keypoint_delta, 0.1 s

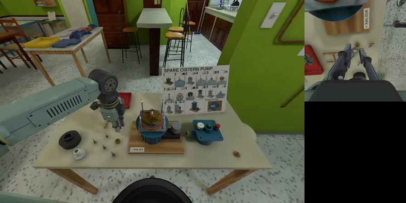R -158 457 322, 0 100 0, -10 0 -99, 22. Base. Head 0 43. Camera 594, 0 68 73, 100 0 0

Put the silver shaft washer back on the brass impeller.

R502453502510500491490500505 B500500500
